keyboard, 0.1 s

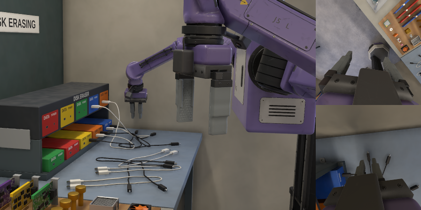R -87 345 1868, 4 96 27, 99 -1 -10, 23. L 72 131 675, 0 100 0, -43 0 90, 94. Base. Camera 1292, 0 16 99, 100 -2 0

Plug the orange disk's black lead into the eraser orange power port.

R> f3
